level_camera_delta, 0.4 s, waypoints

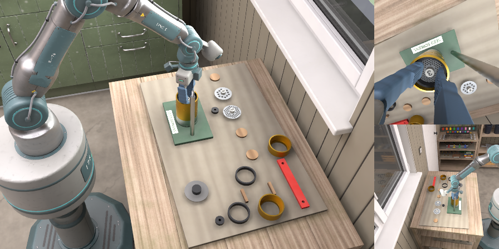R 6 1039 1016, 1 100 -1, 40 0 91, 31. Base. Camera 1182, 0 77 64, 100 0 0

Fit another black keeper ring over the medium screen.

R499509498501500500506
